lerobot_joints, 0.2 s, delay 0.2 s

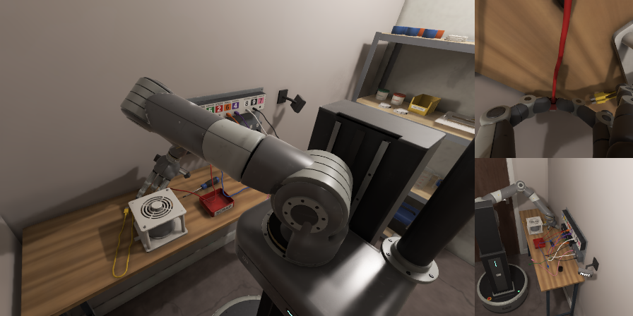R joints 65 77 -43 84 -60 -66 -1, 126 -677 863, 39 -29 -88, 71 70 9, 8, tips 0 -18 157, 30 115 165, 0 14 160, -30 105 172. Torso joints 920. Base. Camera 359 144 1562, -54 -64 -55, -79 61 7
{"j1.pos": 64.5, "j2.pos": 77.2, "j3.pos": -43.5, "j4.pos": 84.4, "j5.pos": -60.3, "j6.pos": -66.2, "j7.pos": -1.3, "grip.pos": 5, "thumb_x.pos": 0.0, "thumb_y.pos": -17.6, "thumb_z.pos": 156.5, "index_x.pos": 30.3, "index_y.pos": 114.7, "index_z.pos": 165.0, "middle_x.pos": 0.0, "middle_y.pos": 13.8, "middle_z.pos": 159.5, "ring_x.pos": -30.3, "ring_y.pos": 105.1, "ring_z.pos": 172.2, "t1.pos": 919.7, "forward.pos": 0.0, "left.pos": 0.0, "turn_left.pos": 0.0}

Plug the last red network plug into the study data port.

{"j1.pos": 56.2, "j2.pos": 66.2, "j3.pos": -49.3, "j4.pos": 101.5, "j5.pos": -58.5, "j6.pos": -57.7, "j7.pos": 4.4, "grip.pos": 0, "thumb_x.pos": 0.0, "thumb_y.pos": -0.7, "thumb_z.pos": 146.6, "index_x.pos": 30.3, "index_y.pos": 101.9, "index_z.pos": 173.6, "middle_x.pos": 0.0, "middle_y.pos": -13.2, "middle_z.pos": 141.6, "ring_x.pos": -30.3, "ring_y.pos": 100.7, "ring_z.pos": 173.9, "t1.pos": 919.0, "forward.pos": 0.0, "left.pos": 0.0, "turn_left.pos": 0.0}
